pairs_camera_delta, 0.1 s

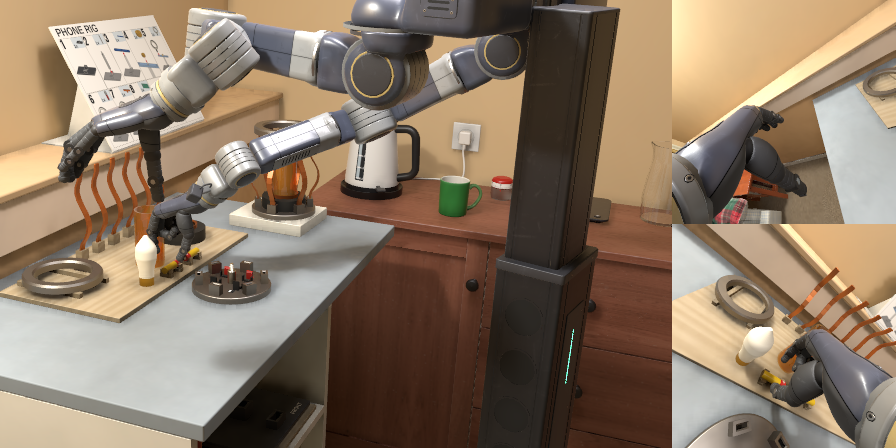R -326 53 1607, -17 92 36, -92 -28 27, 22, tips 15 21 124, 15 73 125, 6 43 74, -10 40 66, -22 39 60. L -296 -56 1112, -24 91 33, 96 26 -2, 96, tips 15 12 123, 21 -106 124, 4 -106 125, -13 -107 122, -28 -104 102. Base. Camera 637, 4 -95 -32

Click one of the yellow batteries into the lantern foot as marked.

R: position x=+1 y=+14 z=+3 rotation rx=+0.0 ry=+0.5 rz=+0.1 grip=-8 thumb thumb_x=+0 thumb_y=+6 thumb_z=+0 index index_x=+0 index_y=-5 index_z=+0 middle middle_x=+0 middle_y=+0 middle_z=-1 ring ring_x=+0 ring_y=+0 ring_z=-1 little little_x=+0 little_y=+0 little_z=+0 | L: rotation rx=+0.1 ry=+0.0 rz=+0.0 | base forward=+0 left=+0 turn_left=+0.0
